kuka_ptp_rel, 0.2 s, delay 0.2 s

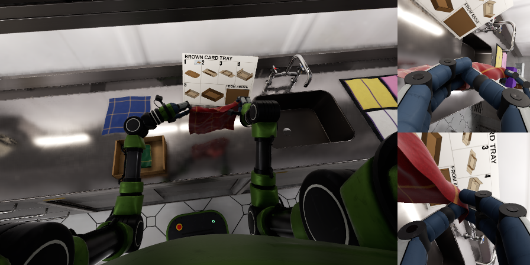R joints 8 -4 127 7 -99 3, 567 -266 297, 90 -6 -44, 43 -16 89, 0, tips 0 -5 146, 12 4 147, -12 3 148. L joints -8 1 103 92 -60 85, 569 -34 296, 47 -73 -51, 0 -57 82, 0, tips 0 5 146, 12 0 146, -12 -5 148. Torso joints 840. Base. Camera 98 -10 928, 48 -7 -88, -15 -99 0

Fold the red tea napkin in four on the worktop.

R: PTP_REL {A1 0.65, A2 -0.01, A3 -0.06, A4 0.27, A5 0.01, A6 -0.56}
